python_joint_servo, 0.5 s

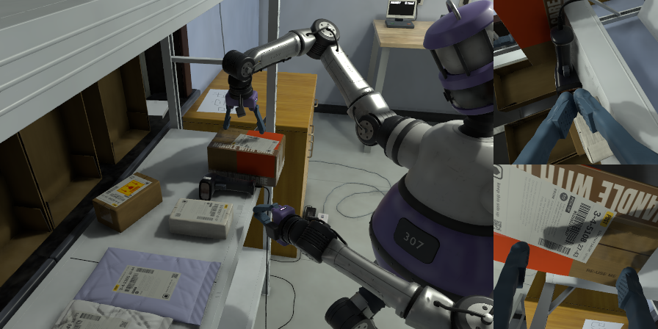R joints 5 126 -4 103 -60 94 -33, 340 -525 147, -15 -12 -98, 66 -76 -1, 100. L joints 76 2 -85 81 -73 20 -123, 463 -258 47, 3 -97 -25, -1 25 -97, 0. Torso joints 119. Camera 910 374 676, -46 -71 -53, -84 54 -1
right.servo_j([0.087, 2.201, -0.065, 1.790, -1.049, 1.648, -0.575])
right.gripper.move(0.100)
left.servo_j([1.321, 0.036, -1.487, 1.408, -1.268, 0.343, -2.147])
left.gripper.move(0.000)
torso.move(0.119)

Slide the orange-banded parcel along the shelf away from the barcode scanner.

right.servo_j([-0.015, 2.208, -0.024, 1.783, -1.061, 1.609, -0.550])
left.servo_j([1.323, 0.062, -1.492, 1.378, -1.268, 0.377, -2.155])
